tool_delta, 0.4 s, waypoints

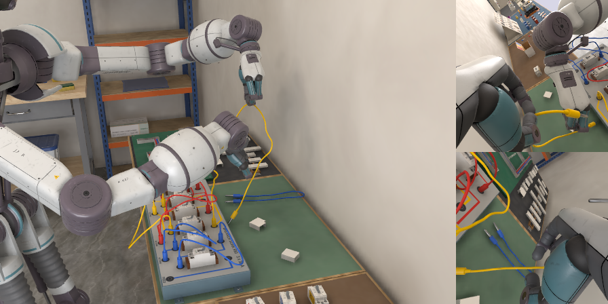R 37 665 1432, 41 90 16, -20 -8 98, 12, tips 24 35 134, 26 81 135, 9 54 93. L 57 462 1502, 0 100 -3, -25 3 97, 0, tips 25 -49 134, 28 -65 136, 9 -56 78. Base. Camera 843, -1 38 92, 100 4 0

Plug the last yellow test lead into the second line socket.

R493515576500499500501t500500500i500500501m500500500 L460508484500500500501t504477485i505521484m500500500 B500500500
